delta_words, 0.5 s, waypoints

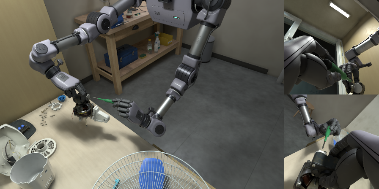R -306 544 633, 17 98 -9, 90 -20 -39, 37, tips 17 15 125, 22 66 126, 5 68 125, -12 43 55, -28 40 51. L -142 557 600, -95 -9 31, 1 95 30, 1, tips 20 -34 124, 21 -59 126, 5 -42 119, -12 -43 56, -28 -41 50. Base. Camera 797, -3 65 76, 100 4 0

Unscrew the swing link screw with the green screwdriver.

R left 1 up 3 near 2 tipaway 0 close 15t502534490i500486495m499486493r500499501l500500500 L right 5 up 6 near 2 tipnear 55 cw 1 tipleft 15 close 1t501474489i498525488m500500499r500500500l500500500 B500500500
